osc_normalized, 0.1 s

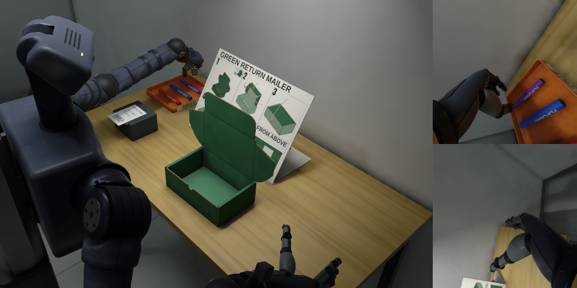R 379 -437 258, 85 52 3, 49 -77 -42, 96, tips 15 -12 123, 21 106 124, 4 106 125, -13 107 122, -28 104 102. L 697 590 78, 0 48 -88, -99 -11 -7, 18, tips 15 -24 124, 15 -70 125, 6 -44 74, -10 -40 66, -22 -39 60. Base. Camera -93 -817 963, 43 66 -61, 84 -54 1

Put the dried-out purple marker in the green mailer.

[0.000, 0.000, 0.000, 0.000, 0.000, 0.000, -1.00, 0.000, 0.000, 0.000, 0.000, 0.000, 0.000, 0.000, 0.000, 0.000, 0.000, 0.000, 0.000, 0.000, 0.000, 0.000, 0.000, 0.000, 0.000, 0.000, 0.000, 0.000, 0.63, 0.000, 0.000, 0.000, 0.000, 0.000, 0.000, 0.000, 0.000, 0.000, 0.000, 0.000, 0.000, 0.000, 0.000, 0.000, 0.000, 0.000, 0.000]
